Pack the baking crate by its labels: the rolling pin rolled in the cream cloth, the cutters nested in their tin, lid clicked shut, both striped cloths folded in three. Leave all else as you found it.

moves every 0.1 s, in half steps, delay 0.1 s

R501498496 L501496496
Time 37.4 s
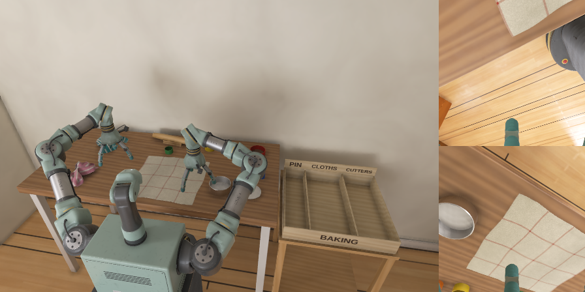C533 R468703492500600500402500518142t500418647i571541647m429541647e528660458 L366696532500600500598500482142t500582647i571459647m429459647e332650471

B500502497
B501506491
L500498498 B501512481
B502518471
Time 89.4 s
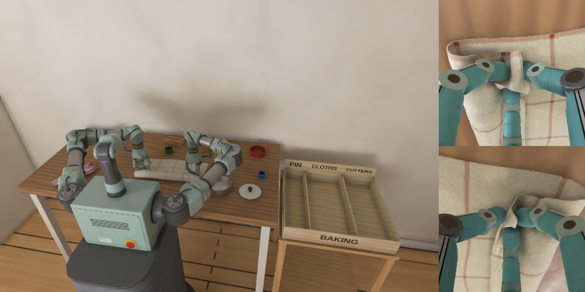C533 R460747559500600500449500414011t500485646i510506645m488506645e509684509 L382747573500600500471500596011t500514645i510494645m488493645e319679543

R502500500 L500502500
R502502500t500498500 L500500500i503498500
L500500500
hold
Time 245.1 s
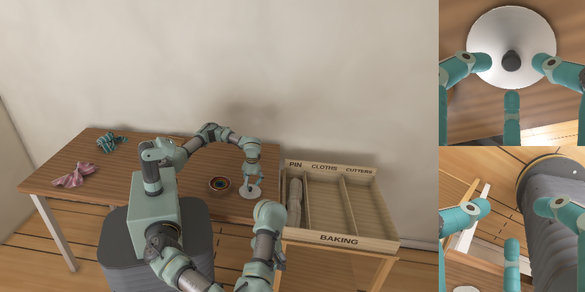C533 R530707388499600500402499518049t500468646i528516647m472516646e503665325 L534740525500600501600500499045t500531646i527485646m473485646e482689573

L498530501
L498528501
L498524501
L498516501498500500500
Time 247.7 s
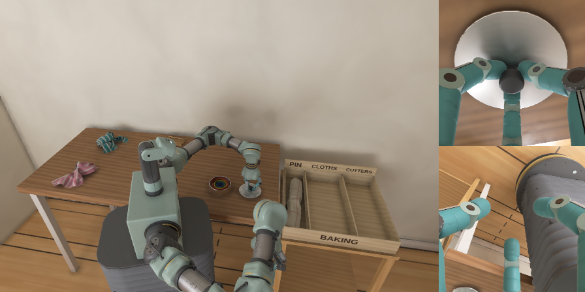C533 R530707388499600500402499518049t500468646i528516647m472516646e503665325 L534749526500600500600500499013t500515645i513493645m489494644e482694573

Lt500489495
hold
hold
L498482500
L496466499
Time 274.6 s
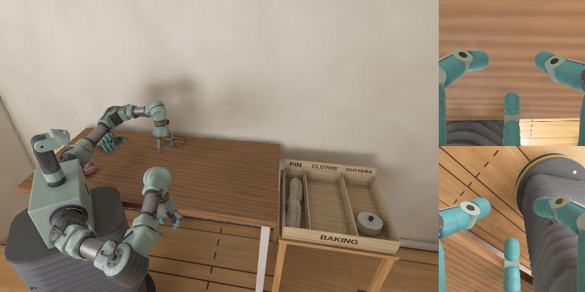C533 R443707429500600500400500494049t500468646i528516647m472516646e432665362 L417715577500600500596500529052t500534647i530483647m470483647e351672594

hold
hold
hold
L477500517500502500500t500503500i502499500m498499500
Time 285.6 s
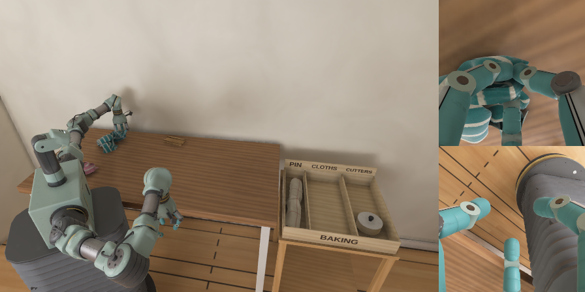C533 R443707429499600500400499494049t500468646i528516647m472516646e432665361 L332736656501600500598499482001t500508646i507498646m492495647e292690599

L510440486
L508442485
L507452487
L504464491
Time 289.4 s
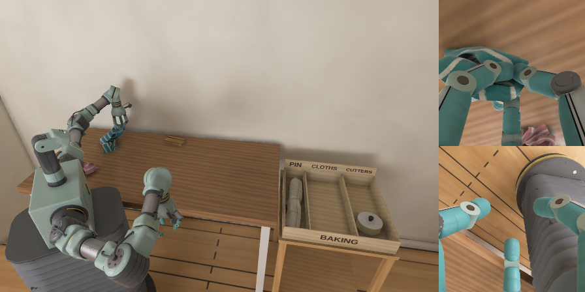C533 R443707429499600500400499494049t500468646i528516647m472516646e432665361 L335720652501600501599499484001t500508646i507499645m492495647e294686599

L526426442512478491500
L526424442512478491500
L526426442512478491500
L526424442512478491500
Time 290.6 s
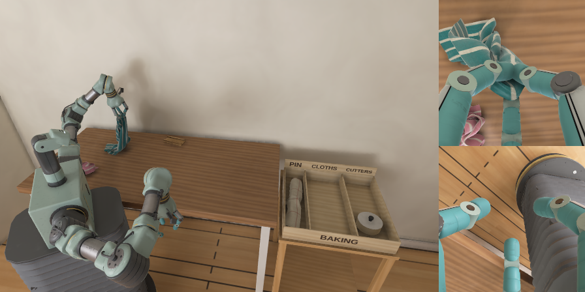C533 R443707429499600500400499494049t500468646i528516647m472516646e432665361 L351685624511596527596483522000t500508646i507499645m492495647e291672596

L543446430492474484500e525452491
L546450429492474482500e525450489
L548452427492474482500e527454490
L550454427492474482500e533458491
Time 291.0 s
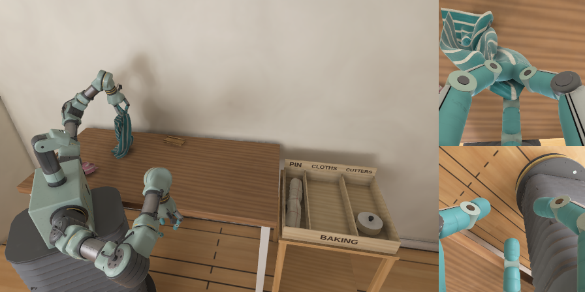C533 R443707429499600500400499494049t500468646i528516647m472516646e432665361 L357677615515595527591476534000t500508646i507499645m492495647e295664594

L550456427490474481500e537460490
L550456427490474481500e539462491
L550456426490472481500
L550454426492472482500
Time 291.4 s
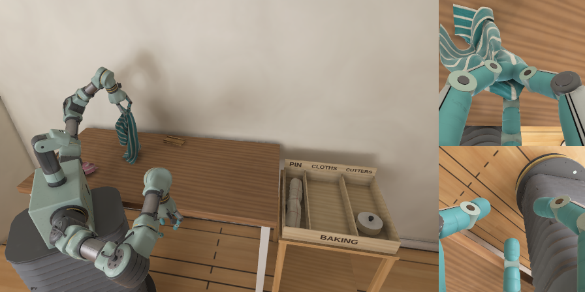C533 R444707429499600500400499494049t500468646i528516647m472516646e432665361 L368669601522594525580468551000t500508646i507499645m492494647e300657593

L550456426492472482500
L550456427492474482500e551462485
L550456427490474481500
L550456427490474481500
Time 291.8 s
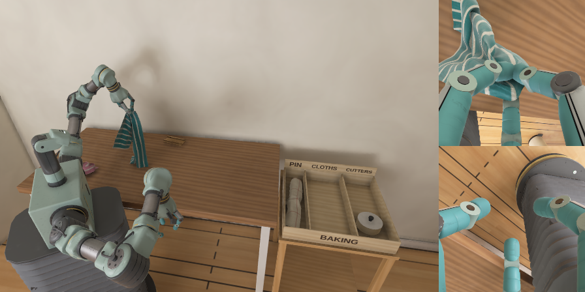C533 R444707429499600500400499494049t500468646i528516647m472516646e432665361 L377662589527593525567463564000t500508646i507499645m492494647e309650591

L548456425490474481500
L550456426492472482500e555460474
L550456427492472482500
L550456427492474482500
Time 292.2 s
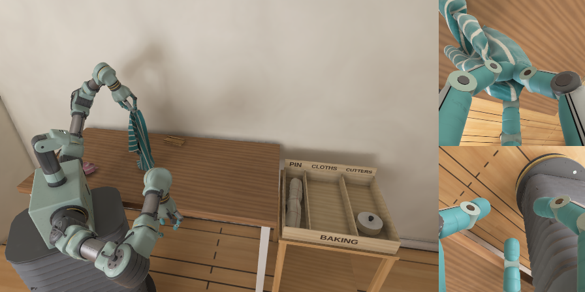C533 R444707429499600500400499494049t500468646i528516647m472516646e432665361 L386654577533591525552460576000t500508646i507499645m492494647e318644587

L541462438493478484500
R498498500 L529472453494484488500
L517484473497490493500
L505490489
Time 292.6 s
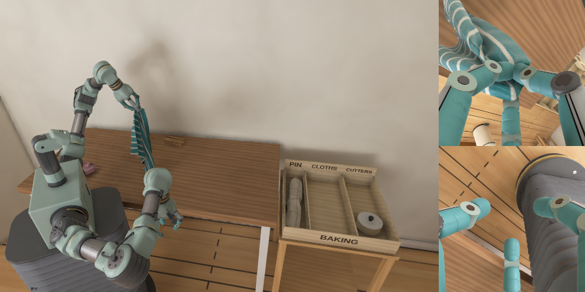C533 R444707428499600500400499494049t500468646i528516647m472516646e432665361 L394649567538589527538459583000t500508646i507499645m492494647e326638582

hold
hold
hold
hold
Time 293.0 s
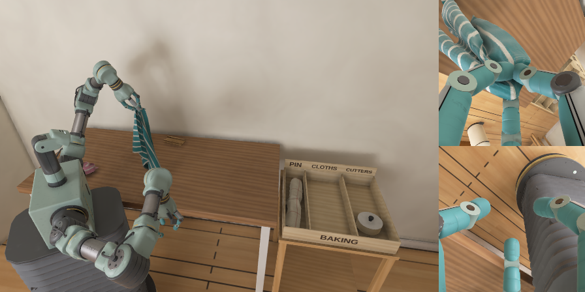C533 R444707429499600500400499494049t500468646i528516647m472516646e432665361 L395647564539588527535459584000t500508646i507499645m492494647e327637582

hold
hold
L496498501
hold
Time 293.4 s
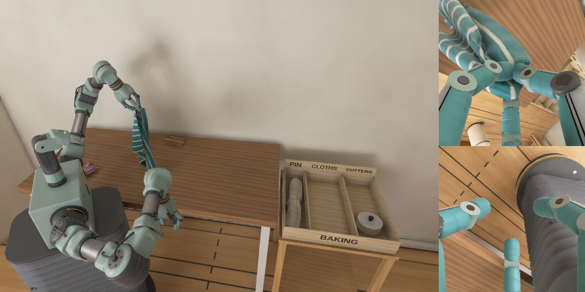C533 R444707428499600500400499494049t500468646i528516647m472516646e432665361 L395647564539588527535459584000t500508646i507499645m492494647e327637582

hold
L498498501
hold
L498498500
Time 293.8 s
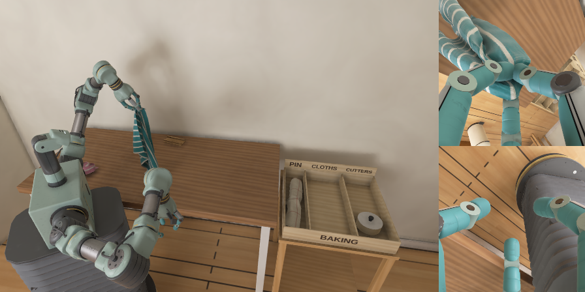C533 R444707428499600500400499494049t500468646i528516647m472516646e432665361 L395647565539588527535459584000t500508646i507499645m492494647e327637582

hold
hold
hold
hold
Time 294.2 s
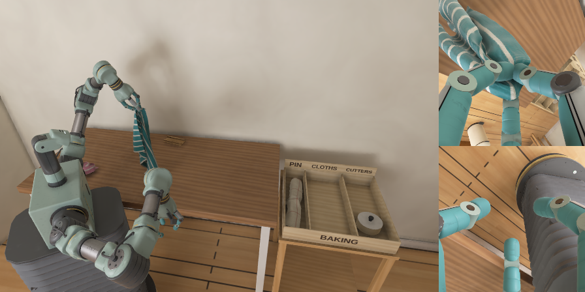C533 R444707428499600500400499494049t500468646i528516647m472516646e432665361 L395647565539588527535459584000t500508646i507499645m492494647e327637582

hold
hold
hold
hold
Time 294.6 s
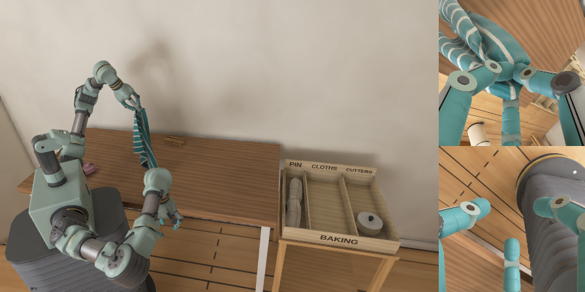C533 R444707428499600500400499494049t500468646i528516647m472516646e432665361 L395647565539588527535459584000t500508646i507499645m492494647e327637582

hold
hold
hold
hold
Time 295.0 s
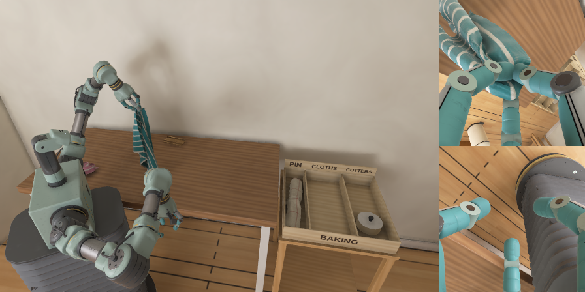C533 R444707428499600500400499494049t500468646i528516647m472516646e432665361 L395647565539588527535459584000t500508646i507499645m492494647e327637582

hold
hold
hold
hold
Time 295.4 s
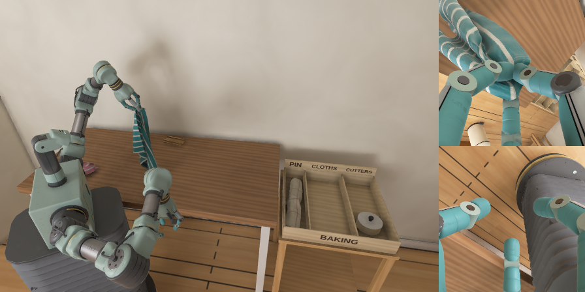C533 R444707428499600500400499494049t500468646i528516647m472516646e432665361 L395647565539588527535459584000t500508646i507499645m492494647e327637582

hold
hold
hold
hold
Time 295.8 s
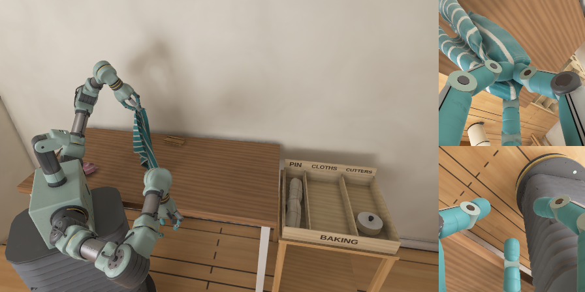C533 R444707428499600500400499494049t500468646i528516647m472516646e432665361 L395647565539588527535459584000t500508646i507499645m492494647e327637582

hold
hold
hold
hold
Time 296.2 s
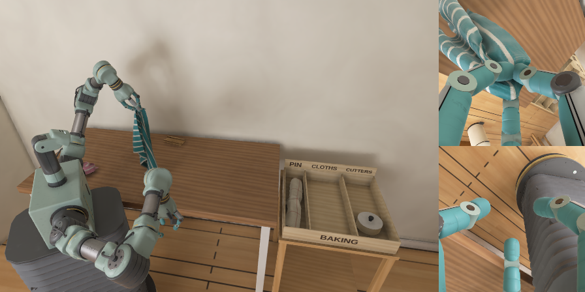C533 R444707428499600500400499494049t500468646i528516647m472516646e432665361 L395647565539588527535459584000t500508646i507499645m492494647e327637582

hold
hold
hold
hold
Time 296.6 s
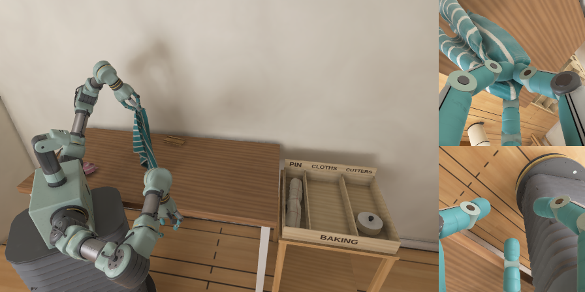C533 R444707428499600500400499494049t500468646i528516647m472516646e432665361 L395647565539588527535459584000t500508646i507499645m492494647e327637582

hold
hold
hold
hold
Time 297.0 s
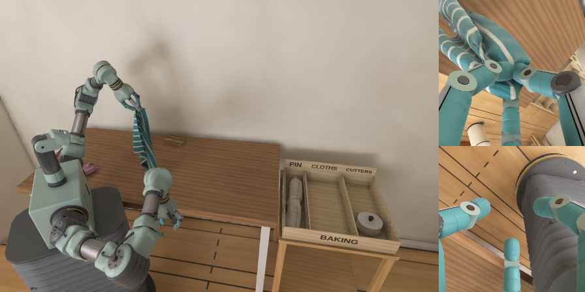C533 R444707428499600500400499494049t500468646i528516647m472516646e432665361 L395647565539588527535459584000t500508646i507499645m492494647e327637582

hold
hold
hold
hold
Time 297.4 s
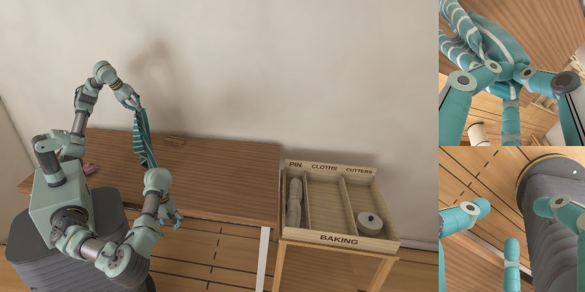C533 R444707428499600500400499494049t500468646i528516647m472516646e432665361 L395647565539588527535459584000t500508646i507499645m492494647e327637582

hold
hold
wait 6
R495494519504500507500t500497500i502501500m498502500 L499496494
R494490542508500516500t500495500i504502500m496502500 L501494488500502500500
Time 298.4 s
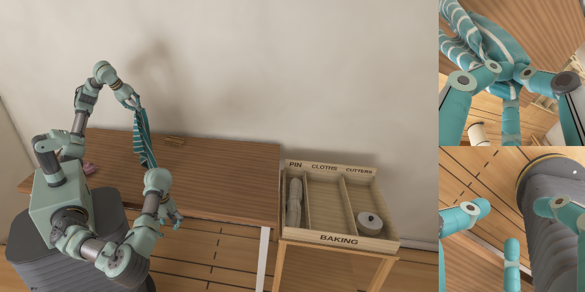C533 R444707429499600500400499494049t500467646i528516647m472516646e432665361 L395647565539588527535459584000t500508646i507499645m492494647e327637582

R494486570512498527500t500496500 L505490481500504500500
R492484586515498534500 L505488477498508500500
R492482597518498539500 L506488473498508500500
R489480600519498540500 L507488471500508500500
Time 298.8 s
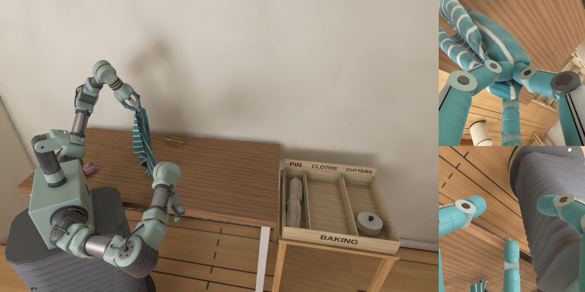C533 R442705440483598507402484492058t500463646i532518647m468518646e437665369 L396646562539588526537459583000t500508646i507499645m492494647e328636581

R491480601519498540500 L507486471500506500500
R489482600519498540500 L507486471500508500500
R491484601519498540500 L505486470500508500500
R489484600519498540500 L507486471500508500500
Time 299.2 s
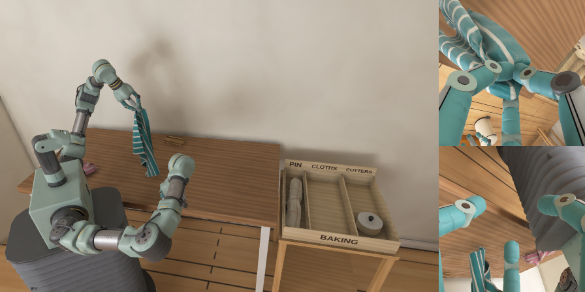C533 R440702458461591516408462488058t500463646i532518647m468518646e444668382 L398644557540588524541459582000t500508646i507499645m492494647e331634579

R489484600519498540500 L506486473500508498500
R487482598519498540500 L507486471500508498500
R483482597519498541500 L507486471500508500500
R480482594519498541500 L507486471500506500500
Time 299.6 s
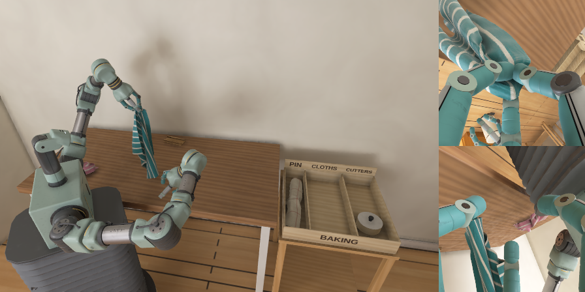C533 R438699475440577524420443482058t500463646i532518647m468518646e449673396 L400642552542588522544459580000t500508646i507499645m492494647e333633577

R475484591517498541500 L507486471500506500500
R469484587518498539500 L507488471500506500500
R461484585519498540500 L504490476500506500500
R456484582519500540500 L502490482500506500500
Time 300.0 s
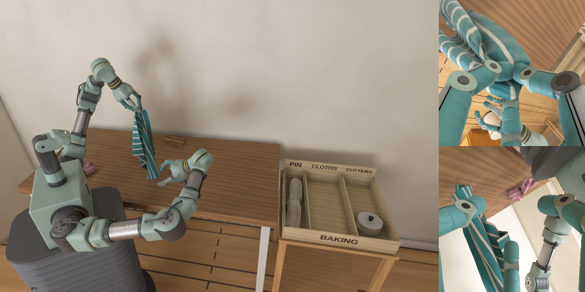C533 R433696491424557530436428474058t500463646i532518647m468518646e452681409 L401641547542588520547459578000t500508646i507499645m492494647e335631574

R453486579519500541500
R451484579519500541500
R451484579519498541500
R453484579519498540500
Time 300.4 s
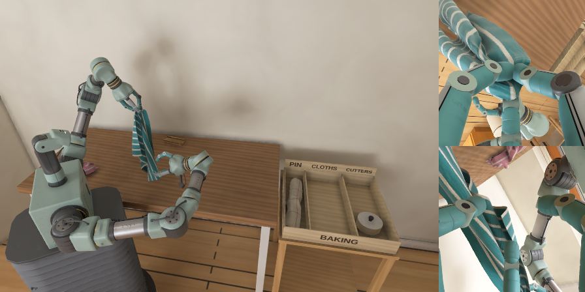C533 R426693503414537534452419467058t500463646i532518647m468518646e453691420 L402640546543588520549459577000t500508646i507499645m492494647e336630573

R451484579518498539500
R453486577518500539500 L499498498
R459488562515500532500
R471492545511500525500
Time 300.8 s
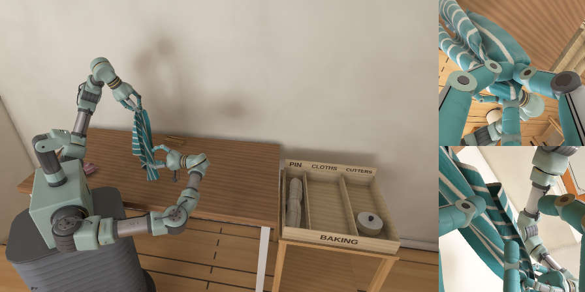C533 R417690519407510535475414457058t500463646i532518647m468518646e451701432 L402640546543588520549459577000t500508646i507499645m492494647e336630573

R482492523507500514500
hold
hold
hold
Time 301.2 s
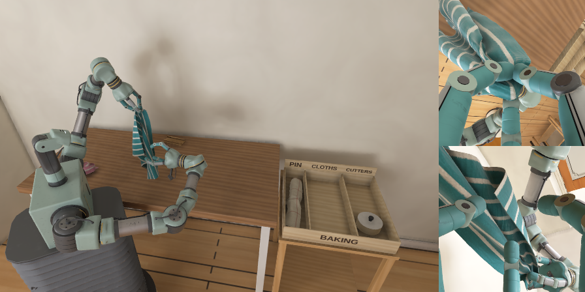C533 R414689524406500535482413453058t500463646i532518647m468518646e449707438 L402640546543588519549459577000t500508646i507499645m492494647e337630573

hold
hold
R499498498
hold
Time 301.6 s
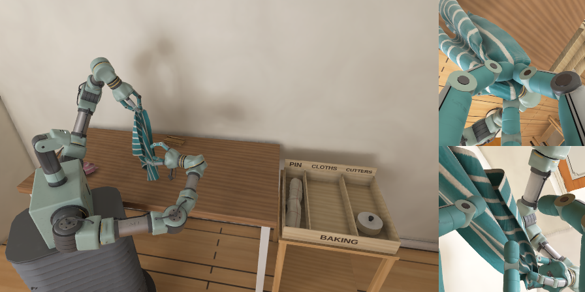C533 R414689524406500535482413453058t500463646i532518647m468518646e449707438 L402640546543588520549459577000t500508646i507499645m492494647e337630573

L499496496
hold
hold
L497498495
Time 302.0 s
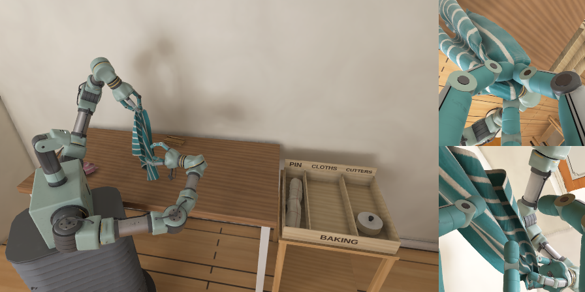C533 R414689524406500535482413453058t500463646i532518647m468518646e449707438 L402640546543588519549459577000t500508646i507499645m492494647e337630573

hold
hold
hold
hold
